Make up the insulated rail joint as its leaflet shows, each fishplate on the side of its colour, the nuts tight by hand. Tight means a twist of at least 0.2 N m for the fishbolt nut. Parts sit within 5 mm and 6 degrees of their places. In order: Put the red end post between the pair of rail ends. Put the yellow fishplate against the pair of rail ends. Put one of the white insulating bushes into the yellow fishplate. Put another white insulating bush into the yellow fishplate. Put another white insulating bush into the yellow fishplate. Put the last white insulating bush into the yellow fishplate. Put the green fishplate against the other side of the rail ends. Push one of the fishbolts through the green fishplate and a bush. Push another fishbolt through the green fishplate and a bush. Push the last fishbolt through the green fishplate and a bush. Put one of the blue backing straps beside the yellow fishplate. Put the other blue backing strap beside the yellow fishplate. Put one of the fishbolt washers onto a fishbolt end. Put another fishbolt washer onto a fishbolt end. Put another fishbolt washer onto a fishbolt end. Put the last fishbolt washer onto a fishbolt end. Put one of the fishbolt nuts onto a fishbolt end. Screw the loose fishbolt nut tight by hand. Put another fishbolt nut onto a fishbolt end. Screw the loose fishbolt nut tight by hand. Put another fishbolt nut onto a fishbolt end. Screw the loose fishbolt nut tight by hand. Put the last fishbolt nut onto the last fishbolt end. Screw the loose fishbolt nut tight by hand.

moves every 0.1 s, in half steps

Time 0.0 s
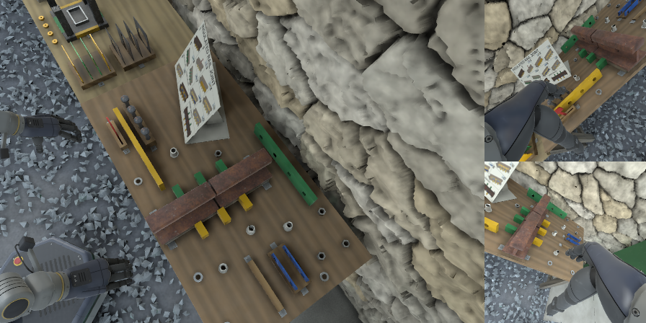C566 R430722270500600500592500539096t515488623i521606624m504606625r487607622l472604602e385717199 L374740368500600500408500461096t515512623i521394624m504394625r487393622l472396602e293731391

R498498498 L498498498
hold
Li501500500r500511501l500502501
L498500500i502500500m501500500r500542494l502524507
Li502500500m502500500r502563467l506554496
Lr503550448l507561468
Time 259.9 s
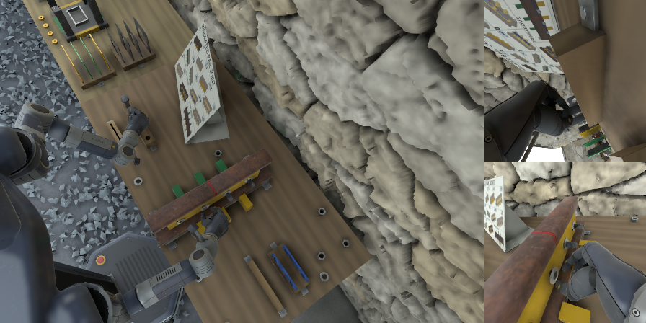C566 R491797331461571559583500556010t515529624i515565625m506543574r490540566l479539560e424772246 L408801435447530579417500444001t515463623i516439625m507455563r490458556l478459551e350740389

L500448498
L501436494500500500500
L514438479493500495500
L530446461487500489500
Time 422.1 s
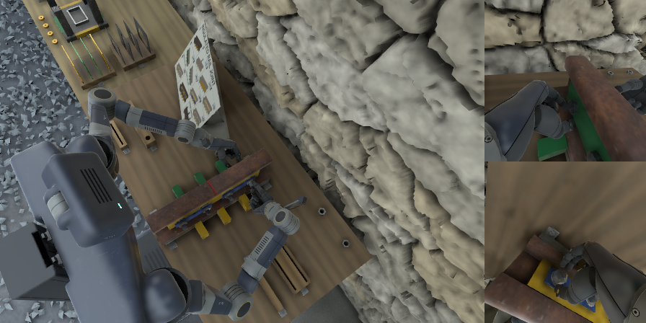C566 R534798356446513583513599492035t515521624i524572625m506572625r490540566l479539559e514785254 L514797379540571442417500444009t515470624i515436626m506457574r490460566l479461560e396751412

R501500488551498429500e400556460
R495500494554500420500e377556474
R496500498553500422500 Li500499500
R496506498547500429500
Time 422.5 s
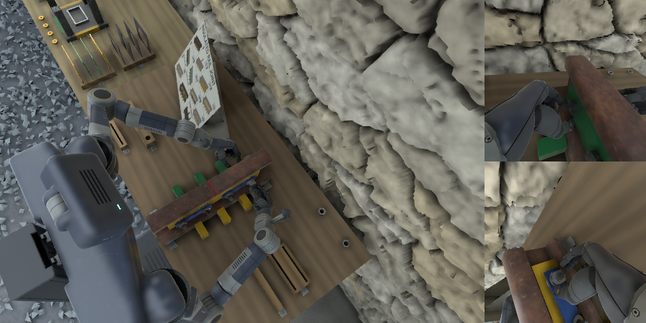C566 R535798355452509587564572528036t515521624i524572625m506572625r490540566l479539559e489797248 L514797379540571442417500444010t515470624i515435626m506457574r490460566l479461560e396751412

R498502500546500435500l500500501
R498500500542500442500
R494502503539500444500
R494502505533500448500
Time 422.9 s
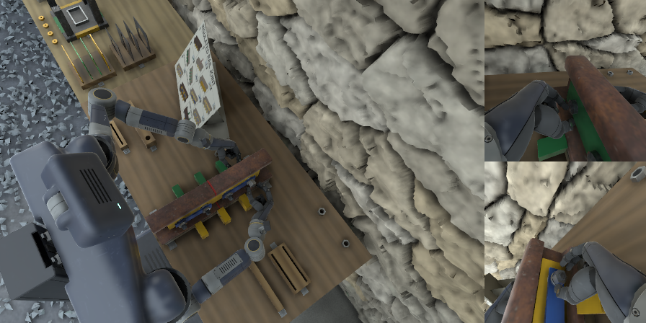C566 R534798356454503589586525544036t515521624i524572625m506572625r490540566l479539560e472799252 L514797379540571442417500444009t515470624i515436626m506457574r490460566l479461560e396751412

R493502507521502468500
R493500507
R494498505502500498500
R496498500
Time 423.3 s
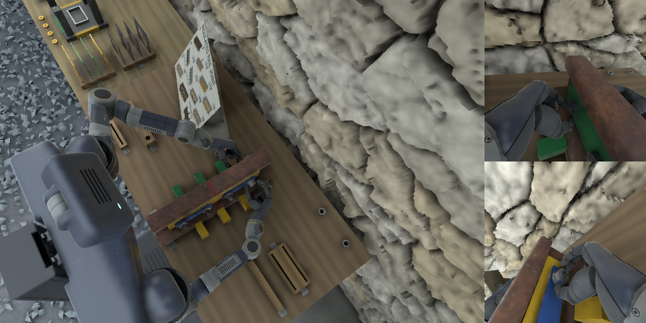C566 R533799358455501590589509544036t515521624i524572625m506572625r490540566l479539560e471799252 L514797379540571442417500444009t515470624i515436625m506457574r490460566l479461560e396751412

hold
hold
Rt500503500i500497500m500496500
Rt500504500i500496500m500495500
Rt500504500i500496500m500495500
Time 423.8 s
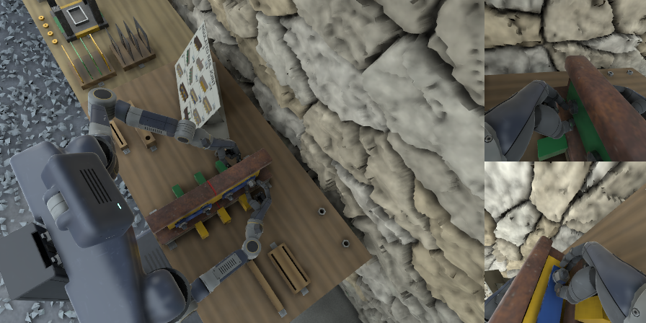C566 R533799358455501589589509544031t515523624i524570625m506569626r490540566l479539560e471799252 L514797379540571442417500444009t515470624i515436625m506457574r490460566l479461560e396751412

Rt500503500i500496500m500495500
Rt500503500i500496500m500499499
Rt500503500i500496500m500500499
Rt500504500i500495500 Li500499500
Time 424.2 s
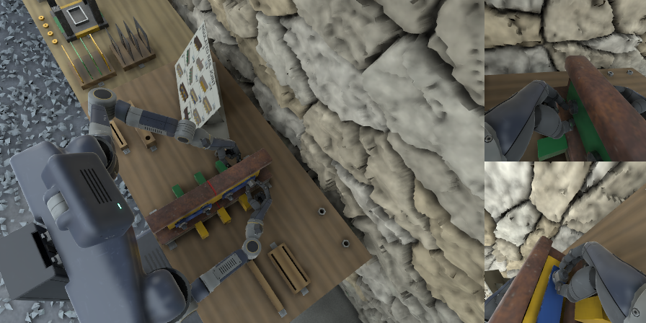C566 R533799358455501589589509544025t515527624i524566626m506568625r490540566l479539560e471799252 L514797379540571442417500444009t515470624i515436625m506457574r490460566l479461560e396751412

Rt501512497i499494498m500492498r500500499l500500499
Rt503528490i498486495m500484494r500500497l500500498
Rt505541480i497479491m499478490l501500497
R500498496498500502500r500500497
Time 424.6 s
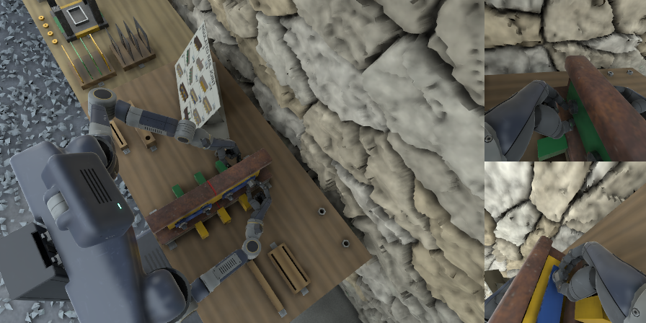C566 R533799358455502589589509545019t514530623i525564625m505564624r490540564l479539557e471799252 L514797379540571442417500444009t515470624i515436625m506457574r490460566l479461560e396751412

R500498498488500519500t505540480i496478491m499478490r500500497l501501497
R500498498474500539500t505533485i495481493m501484493r500500497
R500498498467500550500t506527490i496484495m501487495r500500497l500500498e543496484
R500498500463500556500r500500497l500500498e561494486
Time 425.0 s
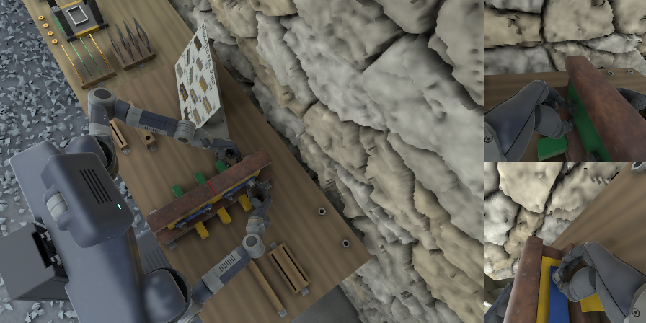C566 R532799358454506589581543540018t513530623i525564625m506564625r490540560l479539554e475799251 L514797379540571442417500444010t515470624i515435625m506457574r490460566l479461560e396751412

R500498498462500558500t507531486i497481493m499484493l500500498
R500496500458500562500t506530488i496482494m499485494r500501497l500501498 Li501500500
R502496500454500567500t507530487i496482493
R502498500453502569500t507532487i496481493l500501499
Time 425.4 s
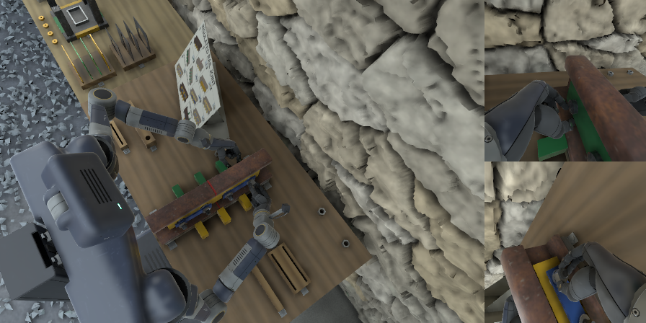C566 R533798358449511586549585519018t514530623i524564625m505563625r491541557l479540552e495795250 L514797379540571442417500444009t515470624i515436625m506457574r490460566l479461560e396751412

R500500498451502571500t508536483i497479491m500484492r499501499l500501499
R502500498453502571500t508539480i496477490m500482491
R504500500453500571500r499501499l500501499e589442541 Li500501500
R504502500453500571500m501484492r500501499e581436544
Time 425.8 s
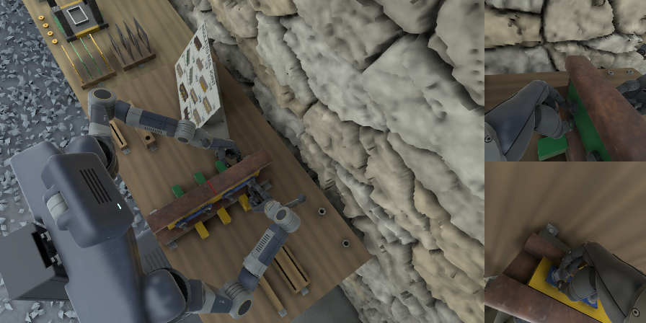C566 R533798358444512582498599484017t514530623i523565625m504561624r490542556l478542551e516784257 L514797379540571442417500444009t515470624i515436625m506457574r490460566l479461560e396751412

R504502498453500569500
R504502498453500569500
R504502498455502569500
R502502498469502547500
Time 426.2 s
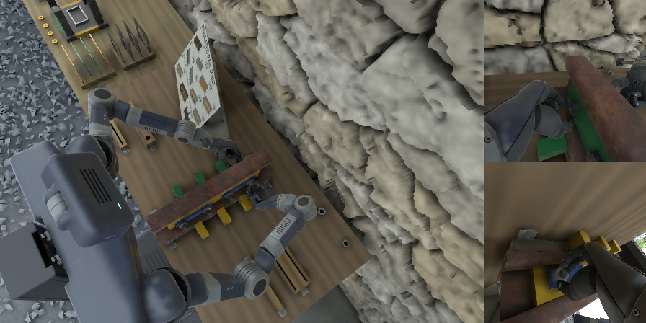C566 R533798358438509578453575454017t514531623i523565625m505562624r490542556l478542551e526772270 L514797379540571442417500444009t515470624i515436625m506457574r490460566l479461560e396751412

hold
hold
R502502498493502511500
R502502498486502521500
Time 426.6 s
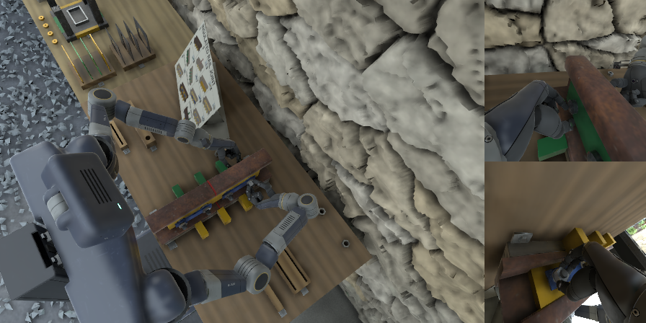C566 R533798358438509578447568450017t515531623i523565625m505562624r490542556l478542551e527770274 L514797379540571442417500444010t515470624i515435625m506457574r490460566l479461560e396751412

R502502498489500515500
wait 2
Rt505530488i498481493m500487495
Rt501511497i499493498m500496498
Rt500499500i500501500m500501500
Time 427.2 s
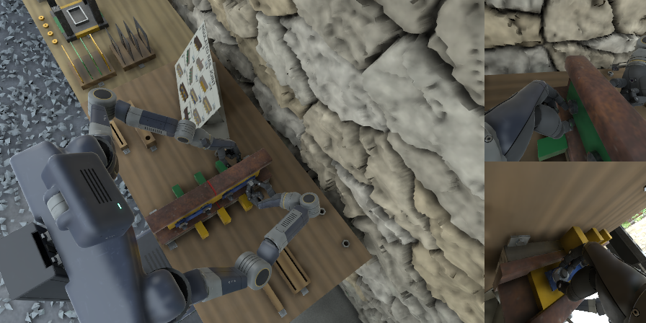C566 R533798358437508577444564447019t514530624i524565625m504562625r490542556l478542551e528768277 L514797379540571442417500444009t515470624i515436625m506457574r490460566l479461560e396751412

Rt500498500i499502500m500502500
Rt501497500i499503500m500503500
Rt501497500i499504500m500504500
Rt501493500i500506500m501508500r500500503l500498504
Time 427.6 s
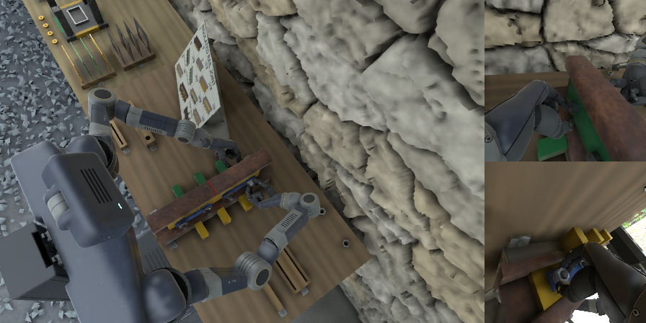C566 R533798358437508577444564447026t514526624i523569626m504566625r490542556l478542551e528768277 L514797379540571442417500444009t515470624i515436625m506457574r490460566l479461560e396751412

R498498496i501503500m501508500r500499504l500499503
Rt500496501m502504500r500498507l501498505 L499498494
Rr500500504l500499503
R500498496r500500504 Li499500500
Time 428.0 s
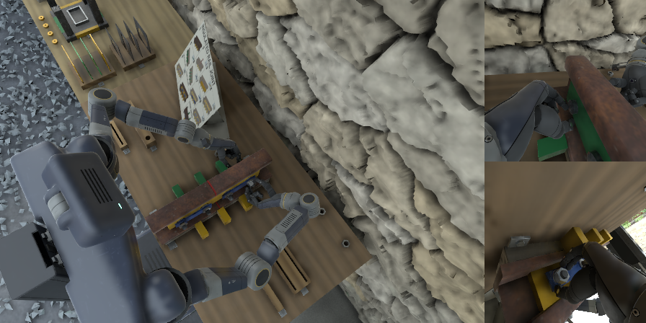C566 R533798358437508577444564448036t515521625i524572626m506573625r490541562l478539556e528768277 L514797379540571442417500444009t515470624i515436625m506457574r490460566l479461560e396751412

R503498490r500500502l500500502
R509500485504500496500r500500502
R507500485520500474500r500500502l501500502e500516458
R503498488535500450500
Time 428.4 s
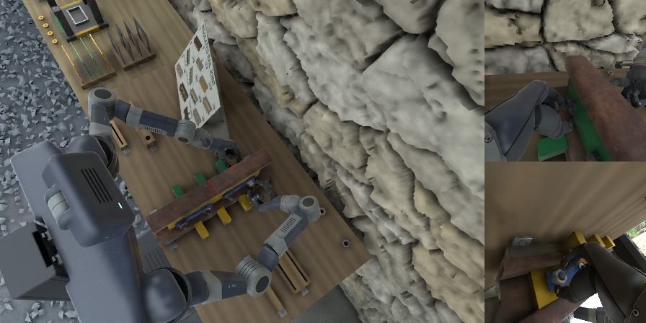C566 R534798356438509578453576454035t515521625i524572626m505571625r490541565l479539558e528770272 L514797379540571442417500444009t515470624i515436625m506457574r490460566l479461560e396751412

R499500490544500435500r500499501l500500502
R499506492547500429500l500500501 Li500501500
R497502494549500429500m501504501
R498496496551500429500e436556442
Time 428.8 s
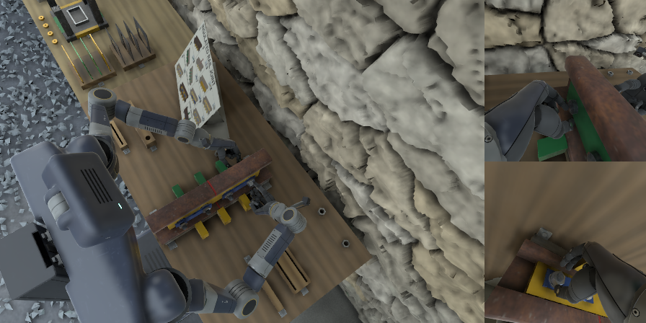C566 R535799355444512582502599486036t515521625i524572626m507573625r490540566l478539559e519781257 L514797379540571442417500444009t515470624i515436625m506457574r490460566l479461560e396751412

R496498496551500427500
R496498496549500427500
R496498498549500429500m499499500
R498500498549500429500
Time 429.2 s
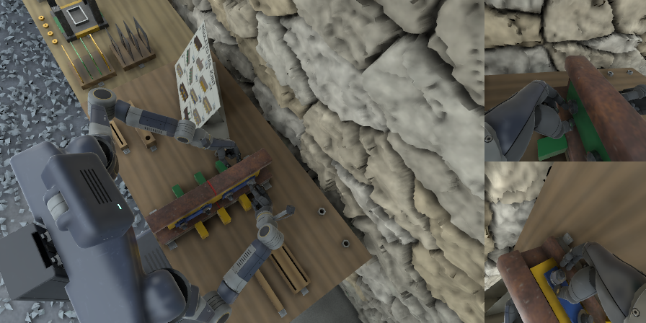C566 R534797355451510586554581522036t515521625i524572626m506573626r490540566l479539558e498794248 L514797379540571442417500444010t515470624i515435626m506457574r490460566l479461560e396751412

R498506496547500431500
R496506498546500435500l500500502
R496502500544500439500l500500501
R494502503541500444500
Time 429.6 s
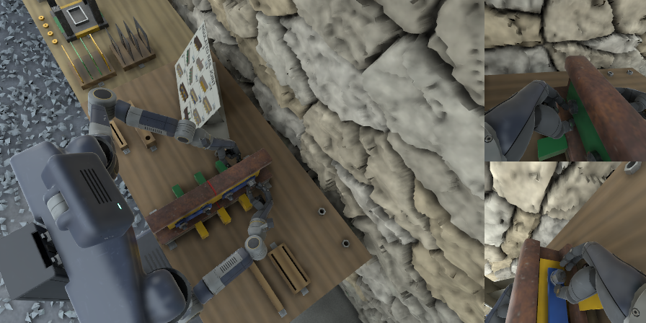C566 R534798356454504589583536542036t515521625i524572626m506572626r490540566l479539560e475799251 L514797379540571442417500444009t515470624i515436626m506457574r490460566l479461560e396751413

R494502503537500446500
R494502505524502461500
R493500509510502483500
R493500507
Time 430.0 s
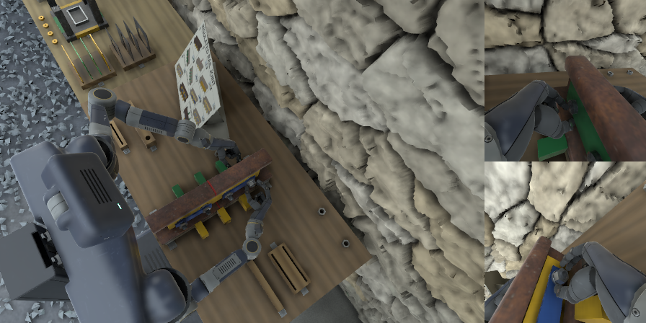C566 R533799358456501590589510544036t515521625i524572626m506572626r490540566l479539560e470800252 L514797379540571442417500444009t515470624i515436626m506457574r490460566l479461560e396751413

hold
R498498498
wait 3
Rt500506500i500494500m500495500 Li500501499
hold
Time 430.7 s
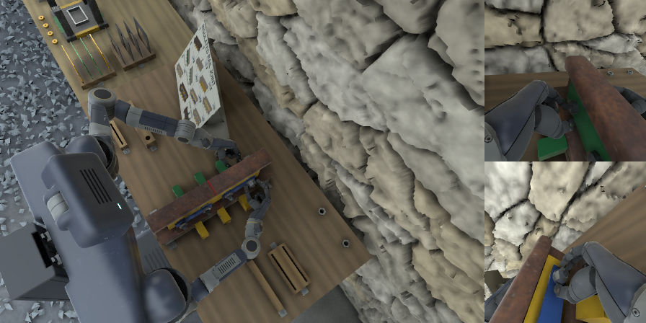C566 R532799358456501590589510544033t515522625i524571626m506571626r490540566l479539560e470800252 L514797379540571442417500444009t515470624i515436625m506457574r490460566l479461560e396751413

Rt500506500i500494500m500494500
Rt500506500i500499500m500494500
Rt500505500m500500499
Rt501509498i499494499m500495498l500500499
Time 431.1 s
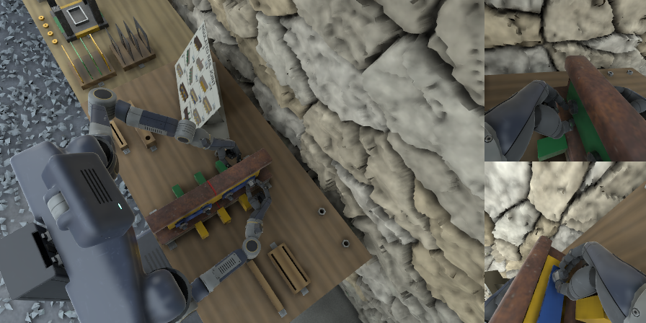C566 R532799358456501590589510544024t515528625i524568626m506568626r490540566l479539560e470800252 L514797379540571442417500444009t515470624i515436625m506457574r490460566l479461560e396751413

Rt503525491i498485495m500486494r500500498l500500497
Rt505538481i497477491m499478490r500500497l501500497 Li500500501
R500498496498498504500t505541478i497476490m499477489r500500497
R500498496484498524500i496476491r500500497l501501497
R502496498472500541500i495475491m500481491r500500497
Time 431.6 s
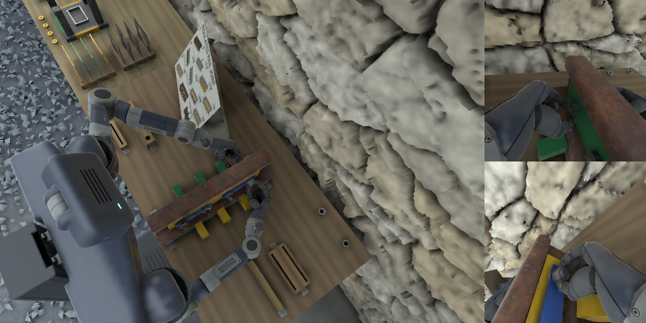C566 R532799358454502589588515545017t514532624i526565625m505563624r490540563l479539557e471800252 L514797379540571442417500444009t515470624i515436626m506457574r490460566l479461560e396751413

R502496498465500552500t508539480r500500497l500500498
R504498496462500558500i495476490r500500497l500500498
R504498498458500562500t510537482i494477491m501482492l500500498
R504498498456500563500t511539479i494476490m501482491r500501497l500501498
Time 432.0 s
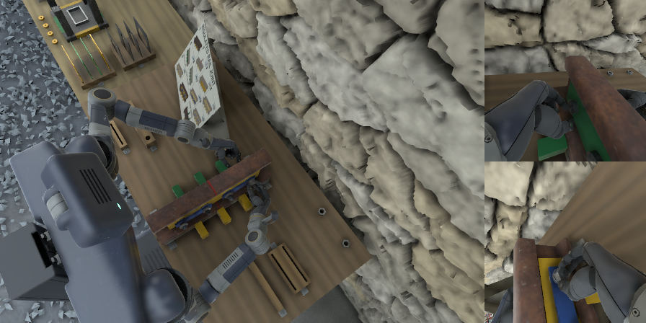C566 R532799358453507588573559535016t511532623i525565626m504562624r490540559l479540554e485798250 L514797379540571442417500444009t515470624i515436626m506457574r490460566l479461560e396751413

R504498496456502565500i496476490l500501498
R504498496454502567500
R502500496463502552500t513540479r499501499l500501499e584462514 Li500499499
R504498496482502524500
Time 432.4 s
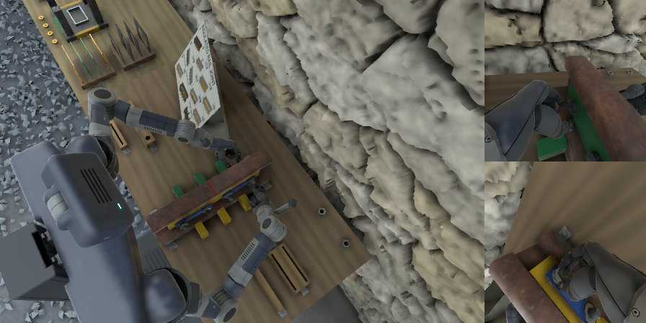C566 R532798358448512584534594507016t510532623i525564625m507563625r490541557l479541551e505791252 L514797379540571442417500444009t515470624i515436626m506457574r490460566l479461560e396751412

hold
R504500496500500502500t514540479r500502499
hold
Li500501501
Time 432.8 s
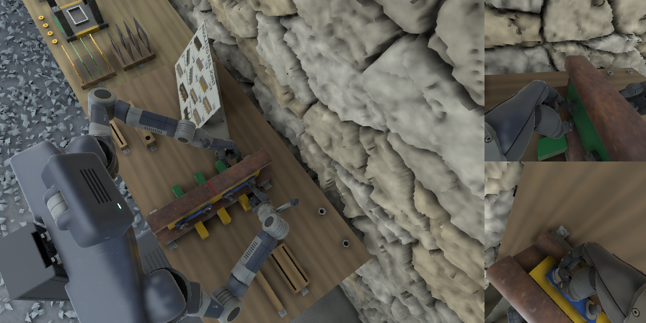C566 R532798358448513584531595505016t510532623i525564625m507563625r490542556l479542551e507790252 L514797379540571441417500444010t515470624i515435625m506457574r490460566l479461560e396751412

R506502495490502519500
R506502497469502549500t515540479i495476490
R506502499453500569500
R508502499447500578500
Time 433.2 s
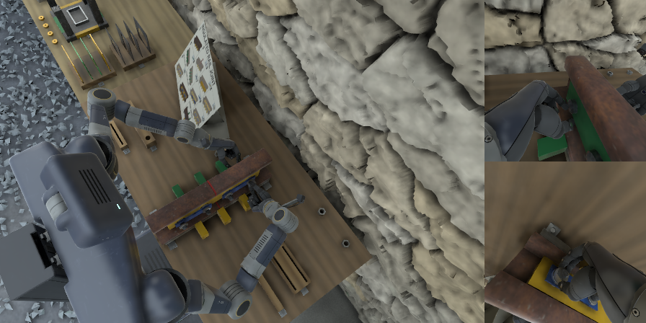C566 R532798359444513582501599486016t510531623i524563625m507562624r490543556l479542551e517783258 L514797379540571442417500444010t515470624i515435626m506457574r490460566l479461560e396751412

R508504497447502578500t517541478i496477490e561436566
R506504497449502575500
R506502495460500560500t522541477
R504500496479500532500
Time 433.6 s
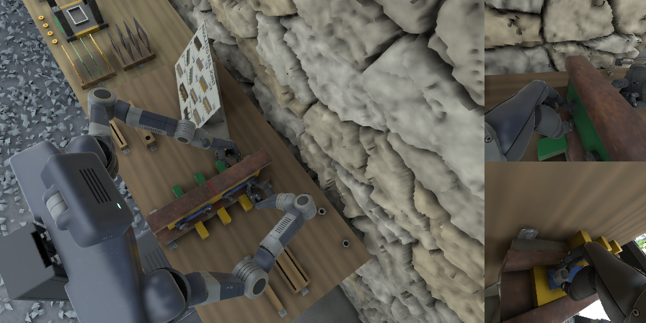C566 R533798359438510578454576454014t505532623i525561625m507563625r490543556l479542551e527771272 L514797379540571442417500444009t515470624i515436626m506457574r490460566l479461560e396751412

Rt524541477m498480490 Li500500499
hold
hold
R504502496500502504500t515524491i496487495m498488495
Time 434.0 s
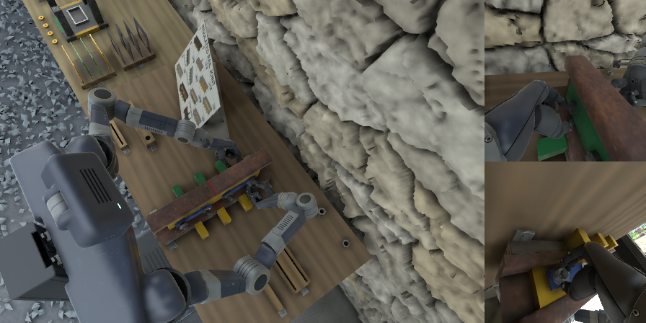C566 R532798359437510577452573452014t506532622i526561625m508563625r490543556l479542551e527770274 L514797379540571442417500444010t515470624i515435625m506457574r490460566l479461560e396751412

Rt501502500i499499500m499499500 Li500501500
Rt500499500i500501500m500501500
R504500496t501498500i500503500m500502500
Rt502497500i500504500m500503500
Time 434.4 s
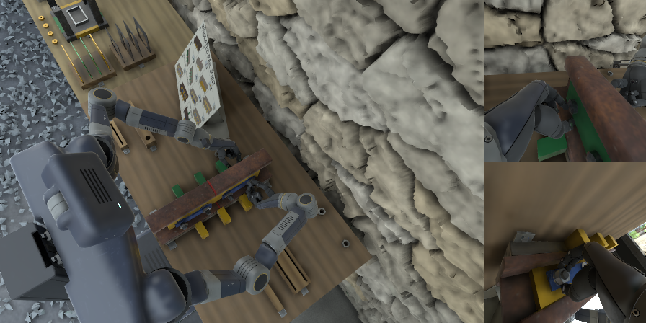C566 R533799359438509578451572452020t503530623i526563625m508566625r490543556l479542551e527770274 L514797379540571442417500444009t515470624i515436625m506457574r490460566l479461560e396751412

Rt504493500i500507500m500507499r500499502l500499501
Rt508490501i499508500m499510499r500498504l500498504
Rt510492501m499506500r500499503l500499503
Rt507497501i498502500m499505501r500499506l500499505 Li500500501
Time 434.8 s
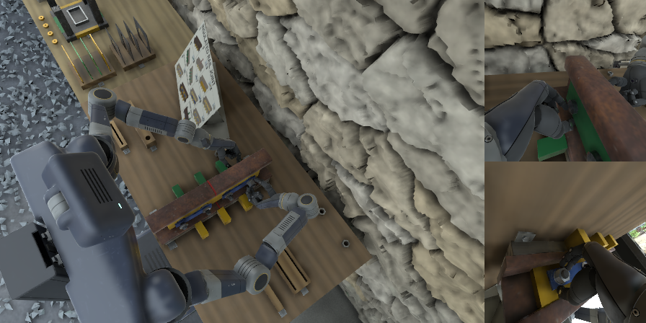C566 R533798359438509578450572452036t511520624i525572625m507572624r490541559l478540554e527770274 L514797379540571442417500444009t515470624i515436625m506457574r490460566l479461560e396751412

Rt503501501m499504501
R499500492r500500504l500500503
R506500483r500500502
R512502477r500500502l501500502
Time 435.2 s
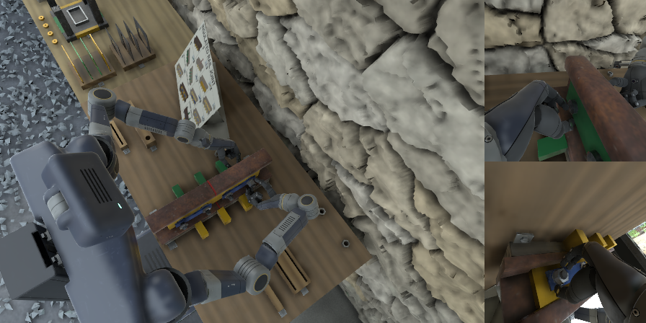C566 R534798358438509578450572452037t514521624i524572625m506574625r490541564l478540558e527770273 L514797379540571442417500444009t515470624i515436626m506457574r490460566l479461560e396751412

R514500477
R510500481r500499501
R505500487l500499501
Rm501501501 Li500500499
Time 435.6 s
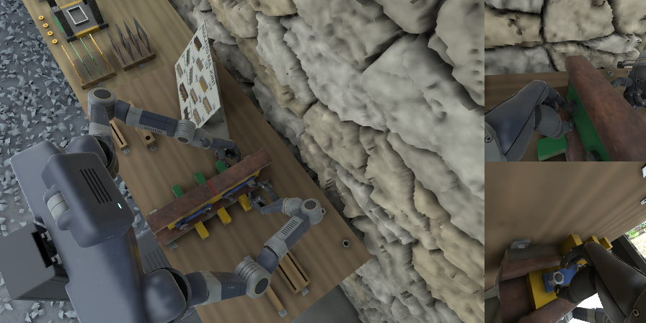C566 R536798354438509578450572452037t515521624i524572625m506575625r490540566l479539559e528770271 L514797379540571442417500444009t515470624i515436626m506457574r490460566l479461560e396751412

hold
hold
R509486485i500501500m501500500 L472494499
R520474474502496496500 L443490498
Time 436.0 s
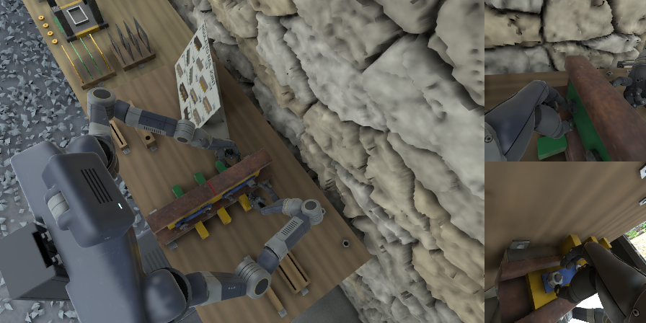C566 R537798353438509578450572452037t515521624i524572625m506575626r490540566l479539560e528770270 L512797379539571441417500444009t515470624i515436625m506457574r490460566l479461560e394750412

R526476477502484482500m500498499 L430494481
R529490489503474470500 L428500459
R528500501504468463500 L429504449
R525506508504466461500 L435502450
